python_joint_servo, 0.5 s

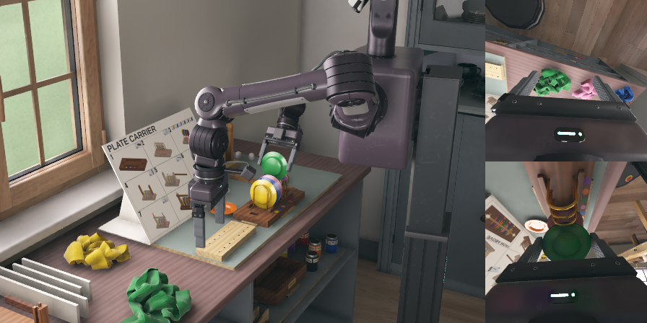R joints 51 85 -72 119 -49 14 44, 392 -231 156, 12 58 -81, -98 21 0, 93. L joints 16 121 -27 112 -70 24 105, 332 506 285, 0 0 -100, 0 100 0, 110. Torso joints 778. Base. Camera -159 1765 973, 29 -88 -36, -95 -32 0
right.servo_j([0.898, 1.476, -1.255, 2.068, -0.849, 0.247, 0.764])
right.gripper.move(0.093)
left.servo_j([0.274, 2.111, -0.478, 1.951, -1.220, 0.422, 1.825])
left.gripper.move(0.110)
torso.move(0.778)
base.move(0.000, 0.000, 0.000)

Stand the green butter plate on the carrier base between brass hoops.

right.servo_j([0.802, 1.387, -1.315, 1.960, -0.740, 0.198, 0.672])
right.gripper.move(0.087)
left.servo_j([0.276, 2.111, -0.479, 1.952, -1.219, 0.422, 1.824])
